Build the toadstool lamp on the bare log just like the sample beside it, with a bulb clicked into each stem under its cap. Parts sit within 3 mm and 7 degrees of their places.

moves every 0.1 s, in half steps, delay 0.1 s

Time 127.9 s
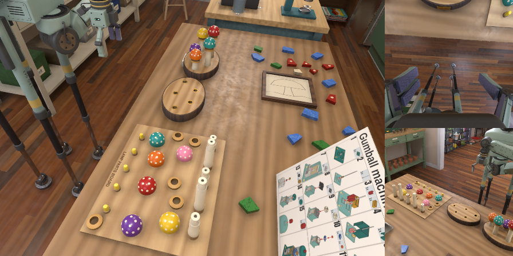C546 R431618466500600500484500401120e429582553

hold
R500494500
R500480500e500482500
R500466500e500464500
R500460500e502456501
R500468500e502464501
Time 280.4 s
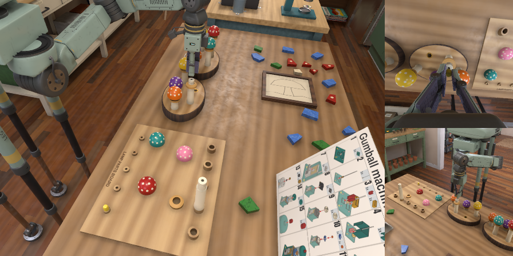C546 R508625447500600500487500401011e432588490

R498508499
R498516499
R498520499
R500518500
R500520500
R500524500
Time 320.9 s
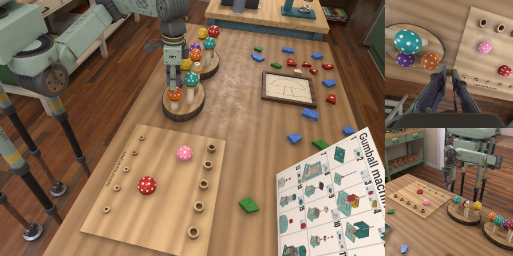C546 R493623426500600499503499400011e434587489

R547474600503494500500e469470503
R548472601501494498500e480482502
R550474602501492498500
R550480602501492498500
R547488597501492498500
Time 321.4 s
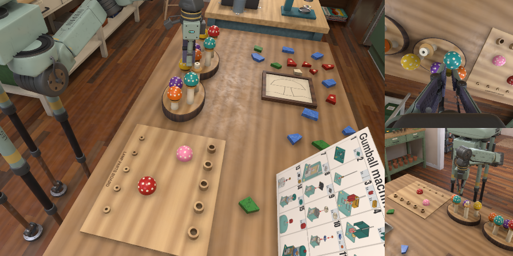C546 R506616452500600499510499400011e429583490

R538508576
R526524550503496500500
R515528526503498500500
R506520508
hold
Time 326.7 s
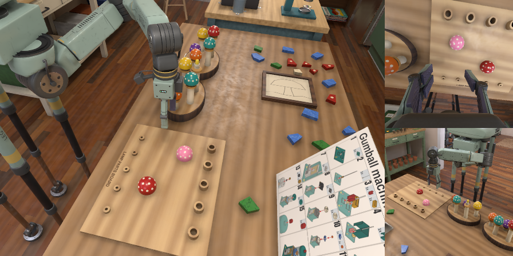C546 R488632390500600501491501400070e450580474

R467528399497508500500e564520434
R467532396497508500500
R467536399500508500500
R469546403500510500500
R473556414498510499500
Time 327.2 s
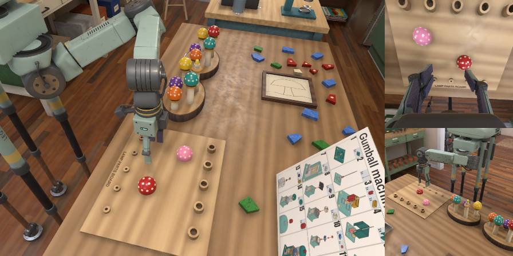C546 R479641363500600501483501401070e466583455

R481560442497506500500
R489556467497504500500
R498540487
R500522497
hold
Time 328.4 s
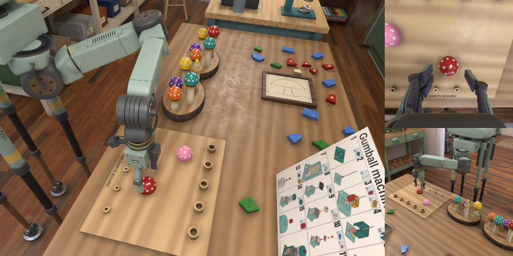C546 R476654352500600500479500402070e474588443

R500556500
R500542500
R499522502
hold
hold
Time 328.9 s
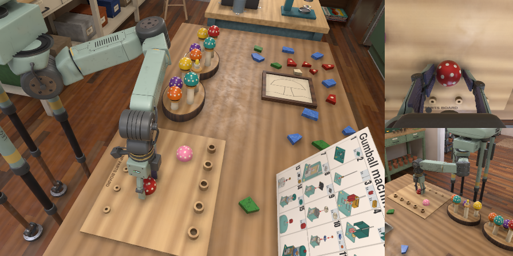C546 R475665353500600500479500402063e476593442

hold
R500500500500500500485
hold
hold
hold
hold
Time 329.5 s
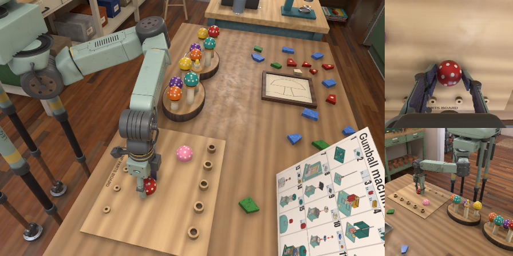C546 R475665353500600500479500402054e476593443

hold
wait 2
R500496500
R500488500
R502472510
R504454527500498500500
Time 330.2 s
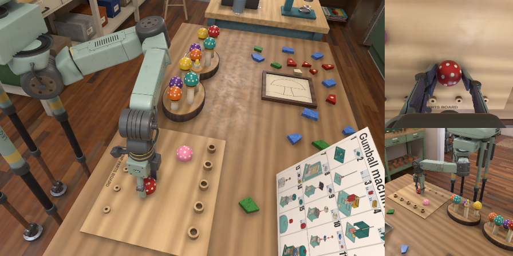C546 R475664353500600500479500402054e475593443

R507444550500494500500
R511442577500492500500
R513446597502492501500
R513452605502492501500
R513456608502490501500
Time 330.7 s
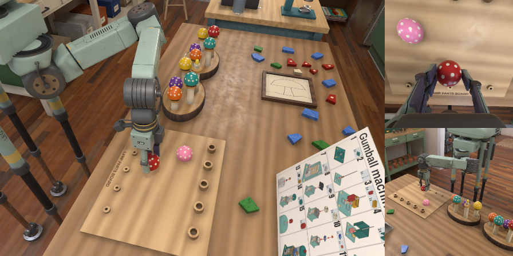C546 R478651368500600499483499401054e467587458

R515456609502490501500
R516456608502492501500
R520458606503492500500e425494567
R525458607503490500500
R529456605502490501500
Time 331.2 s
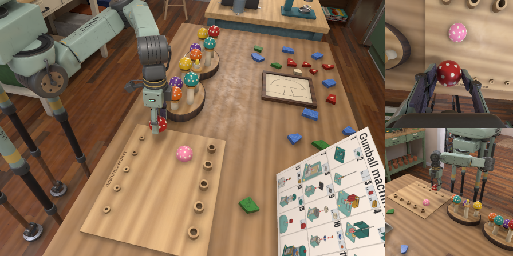C546 R482639396500600499491499400054e448587480

R533456606500492500500
R534458605500492500500
R538458600501490498500
R543456601503490500500
R547456600503492500500e474488509
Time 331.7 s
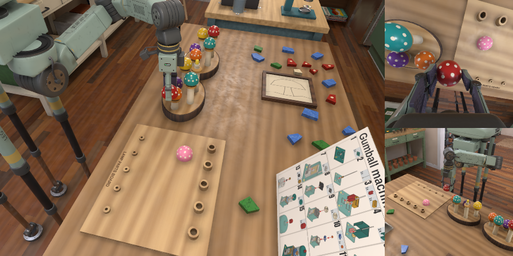C546 R490628423500600499500499400054e433588490

R550456599502492501500
R551458598501490498500
R554460598501490498500
R555466596501492498500
R557478597503492500500
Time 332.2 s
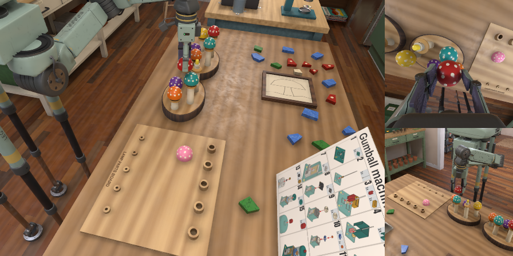C546 R502616449500600499508499400054e429586491

R548500585503492500500
R533528557501494498500
R519538527e499512504
R509530511e493498502
R504514501e494494500
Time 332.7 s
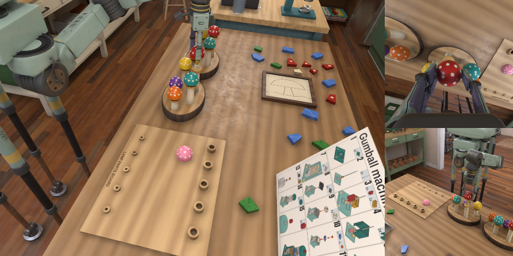C546 R512618467500600499513499401054e431588491

Re497494500
hold
hold
hold
hold
R498512499
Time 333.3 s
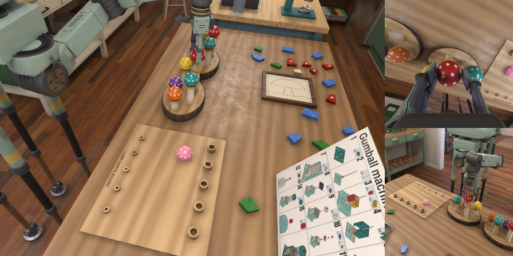C546 R513620467500600500513500401054e430586491

R497526500
R497534500
R500532500
R501526498
R500520500
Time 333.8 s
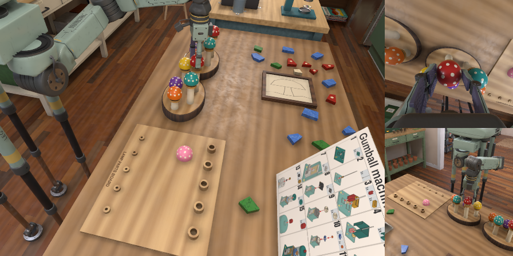C546 R512627467500600500513500401054e429589492

R500512500
hold
hold
R500502500500500500512
hold
hold
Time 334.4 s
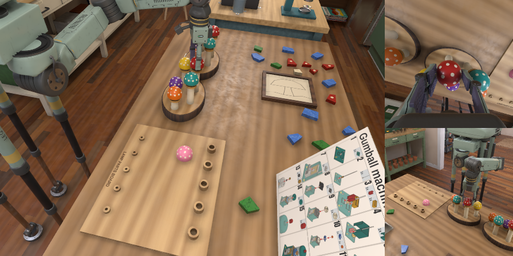C546 R512628467500600500513500401054e429591493

hold
hold
hold
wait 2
R500480500500500500524
R500456500
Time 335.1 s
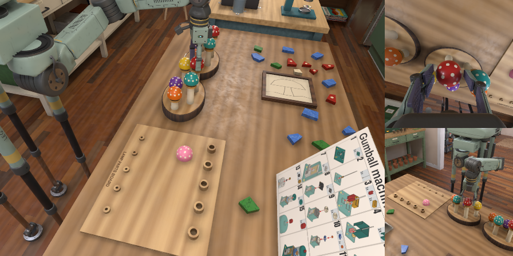C546 R512628467500600500513500401066e429591493

R498430499
R494414500
R478408505
R460416511
R437434515
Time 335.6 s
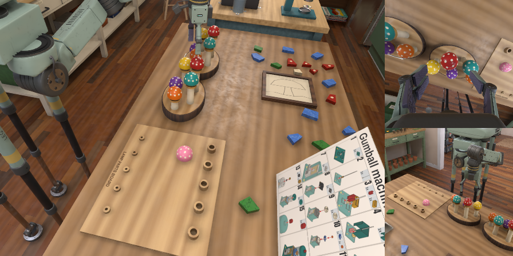C546 R509609467500600500513500401090e429582490

R429458516
R436480514
R451492511
R474500507
R490500502
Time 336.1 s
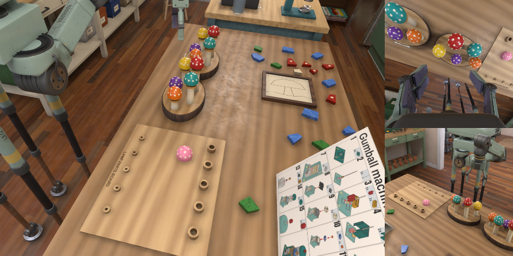C546 R494600471501600500513500401090e416579493

hold
hold
hold
hold
hold
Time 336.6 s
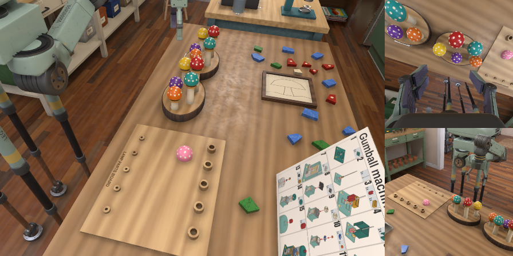C546 R494601471500600500513500401090e416579493

hold
hold
hold
hold
hold
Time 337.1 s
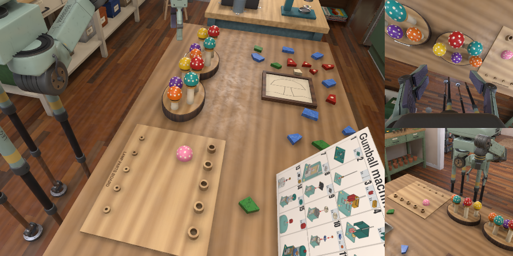C546 R494601471500600500513500401090e416579493

done
